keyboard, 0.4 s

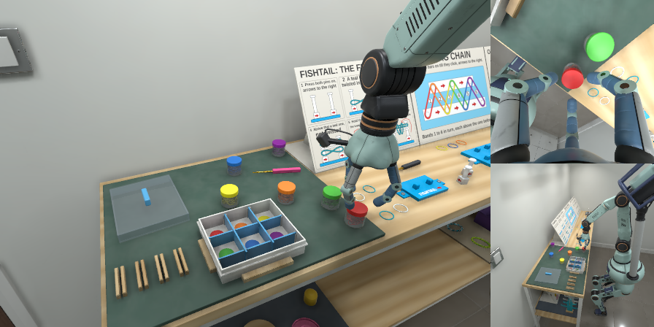R 236 360 475, 0 100 0, 77 0 63, 52, tips 0 -34 147, 30 17 147, -30 17 146. Base. Camera 440, 0 51 86, 100 0 0

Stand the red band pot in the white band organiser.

> d1 f14 w1 x1
